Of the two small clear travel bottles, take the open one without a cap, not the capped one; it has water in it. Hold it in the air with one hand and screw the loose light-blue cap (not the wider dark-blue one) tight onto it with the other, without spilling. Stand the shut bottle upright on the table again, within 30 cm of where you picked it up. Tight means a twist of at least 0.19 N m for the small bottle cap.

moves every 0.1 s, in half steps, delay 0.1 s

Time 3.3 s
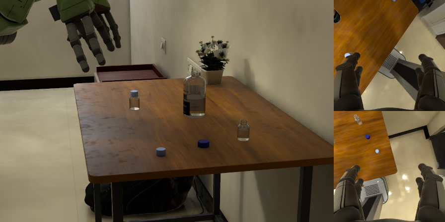C516 R462554549539592501496502400126t518426647i518574647m482574647r482426647e392543589 L448561649503591459434471431126t518574647i518426647m482426647r482574647e373529681

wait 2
Le496488500
Re500500500 Lt500499500i500501500m500501500r500499500e493478501
R503498502496486500500t500506500i500494500m500494500r500506500 L507500495503498495500t500494500i500506500m500506500r500494500
R513500505491464500500t500512500i500489500m500489500r500511500 L526498487505494487500t500488500i500512500m500512500r500488500
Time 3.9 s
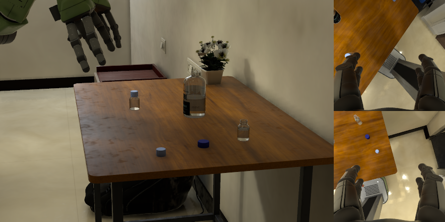C516 R462554549539592500496502400126t518426647i518574647m482574647r482426647e392543589 L448561649503591459434471431126t518574647i518426647m482426647r482574647e373527681

R524502507487446499500t500511500i500489500m500489500r500511500 L540496479506488481500t500489500i500511500m500511500r500489500
R528502507485436498500t500509499i500490499m500490499r500510499 L549496475507486476500t500491500i500511500m500511500r500489500
R529502510482428499500t500506500i500489500m500489500r500511500 L556498470507484472500t500494500i500511500m500511500r500489500
R528502511479420497500t500505500i500489500m500489500r500511500 L562498468505480466500t500495500i500511500m500511500r500489500
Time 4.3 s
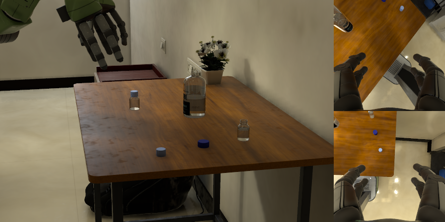C516 R468555550537592507539492408102t518441647i518559647m482559647r482441647e396540586 L458561644520591465437485424102t518559647i518442647m482442647r482558647e375531682

R528502516478412494500t500505500i500488500m500488500r500512500 L565498466503478463500t500495500i500511500m500511500r500489500
R527502518476408493500t500507500i500489500m500489500r500511500 L568500465499478461500t500493500i500511500m500511500r500489500
R527502518474406492500t500508500i500489500m500489500r500511500 L574502464495480456500t500492500i500511500m500511500r500489500
R526502519474402492500t500508500i500488500m500488500r500512500 L577502461492480454500t500492500i500505500m500505500r500496500
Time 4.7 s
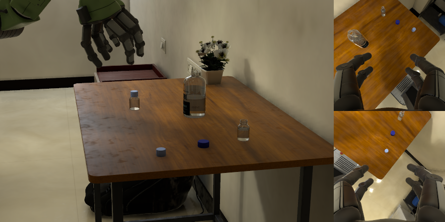C516 R474555554533593515586477455080t518448647i518545647m482545647r482455647e400536583 L474561637549583472448502415080t518551647i518455647m482455647r482545647e377536682

R528504520474398492500t500509500i500488500m500488500r500512500 L578504459487480451500t500491500i500505500m500505500r500495500
R528504520474396492500t500509500i500488500m500488500r500512500 L580506460485484450500t500491500i500504500m500504500r500496500
R527502522474394492500t500509500i500488500m500488500r500512500 L582506461483488449500t500503500i500502500m500502500r500498500
R527502522474392492500t500511500i500487500m500487500r500513500 L584508462480490450500t500493499i500516497m500516497r500483497
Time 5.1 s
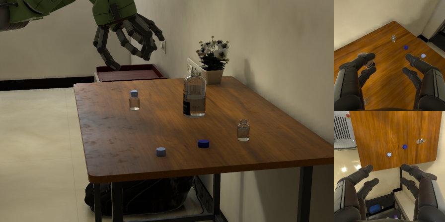C516 R480557558524595519590471533055t518460647i518531647m482531647r482469647e406530580 L493562628577558475462510408063t518541647i518462647m482462647r482539647e379542681

R528504520476394493500t500512500i500494500m500494500r500506500 L581508463479498451500t500497500i500501500m500501500r500499500
R528504520476396493500t500512500i500494500m500494500r500506500 L580508465479504456500t500495500r500502500
R527502522478398494500t500512500 L579508467481510464500t500499500
R525502521479402497500t500507498i500485496m500485496r500515496 L577506466484516472500
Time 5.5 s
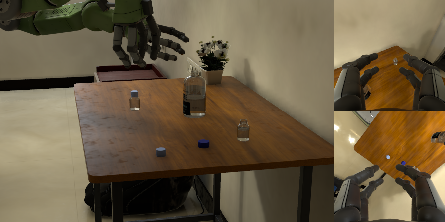C516 R486558563513598516536480591030t518474647i518521647m482521647r482479647e412523579 L512563619591526469466508406057t518538647i518464647m482464647r482535646e389546676

R519500515483424497500t500502500i500499500m500499500r500501500 L565506475488516481500
R510500510492454498500t500504499i500496499m500496499r500504499 L542506487493510492500
R503498506496474500500t500502501i500506502m500506502r500494502 L516498496498506496500
R501496505496480500500i500504501m500504501r500496501 L508492498498506499500
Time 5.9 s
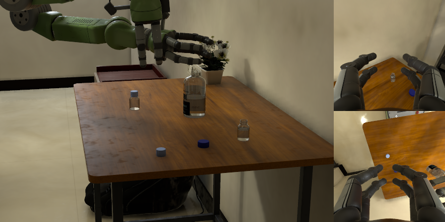C516 R490559565507599512488489599018t518481646i518515646m482515646r482485646e415520579 L524564614590513460459505409058t518537647i518463647m482463647r482537646e398542672

R501498505497480498500 L510494499498508499500
R502500504497480498500 L514496496498510499500
R503502506496480500500e512514500 L511504493497508501500
R506498506496480500500 L516500493497506501500
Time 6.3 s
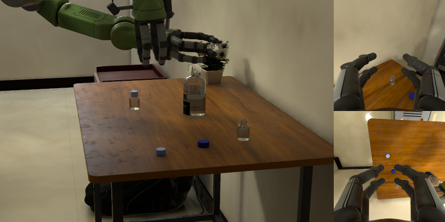C516 R491559566506599510473492596021t518481647i518519647m482519647r482481647e417519579 L527562613588512455454505411058t518537647i518463647m482463647r482537646e406527669

R508498507493472501500 L523500492499508502500
R510500510490452501500e517492503 L540494486499516502500e527478493
R514500512489438503500 L549496479499522506500
R514500515489440503500 L549496482500522512500
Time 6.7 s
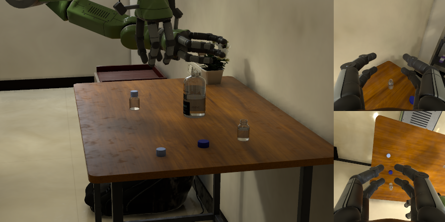C516 R493559567502600505446497584021t518481647i518519647m482519647r482481647e420518580 L534563610584512447446503416058t518537647i518463647m482463647r482537646e417523667

R512498511492454502500e516492504 L540492486501516510500e568450490
R503500506495476501500e510502503 Le532480495
L500498500501502503500
hold
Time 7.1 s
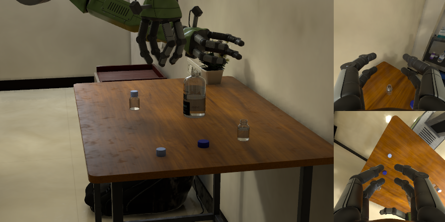C516 R496559569500600500425500566021t518481647i518519647m482519647r482481647e422517580 L541562607578517439438500421058t518537647i518463647m482463647r482537646e426517666

hold
R497498501
hold
hold
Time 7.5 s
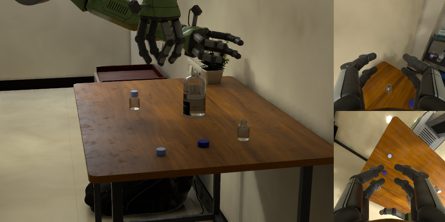C516 R495559569500600500425500567021t518481647i518519647m482519647r482481647e422517580 L540562607577517439438500421058t518537647i518463647m482463647r482537646e426516666

L498498503
hold
hold
hold
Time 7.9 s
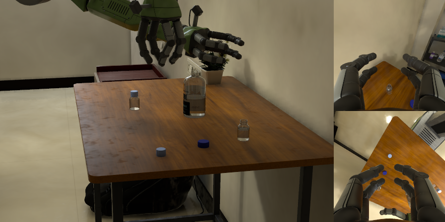C516 R496559569500600500426500567021t518481647i518519647m482519647r482481647e422517580 L540562607577517439438500421058t518537647i518463647m482463647r482537646e426516666

hold
R499504502 L499502502
R499514502e503516499 L497512501e500518500
R497524501e503530499 L496526502e499532502
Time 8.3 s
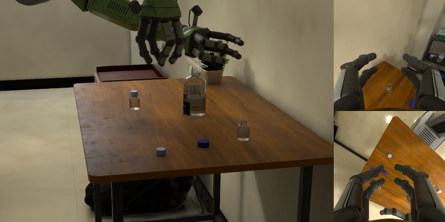C516 R496560569500600500426500567021t518481647i518519647m482519647r482481647e422517580 L540562607577517439438500421058t518537647i518463647m482463647r482537646e426516666

R496536502e503540499 L496538502e500542500
R496544502e502544501 L499542502e503546499
R497554501e500550500 L497552501e503552499
R497550501e503550499 L497550501e503552499
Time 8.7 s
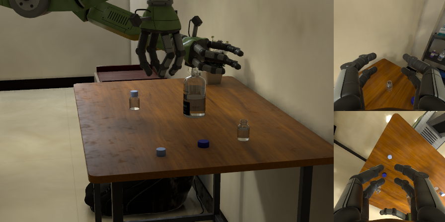C516 R496568569500600500426500567021t518481647i518519647m482519647r482481647e422525580 L540571607577517439438500421058t518537647i518463647m482463647r482537646e426525666

R499546502e503548499 L497546501e503548499
R499542502e503544499 L497542501e503544499
R497540501e503544499 L496542502e502544501
R497542501e503544499 L498542503e502546501
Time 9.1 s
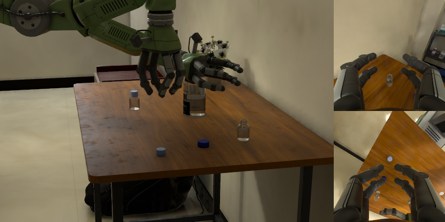C516 R496580569500600500426500567021t518481647i518519647m482519647r482481647e422538580 L540583607577517439438500421058t518537647i518463647m482463647r482537646e426538666

R497542501e502544501 L499542502e503544499
R496544502e502544501 L497542501e503544499
R499540502e503544499 L497540501e502542501
R499542502e503544499 L497542501e502544501
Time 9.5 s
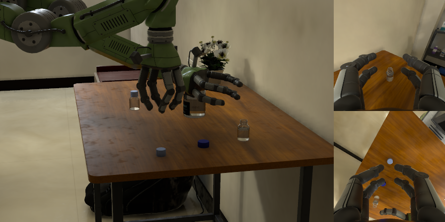C516 R496589569500600500426500567021t518481647i518519647m482519647r482481647e422546580 L540591607577517439438500421058t518537647i518463647m482463647r482537646e426546666

R497542501e503544499 L499540502e503544499
R497542501e500544500 L497542501e502544501
R497536501e503540499 L497536501e502540501
R496528502e503534499 L496530502e500534500
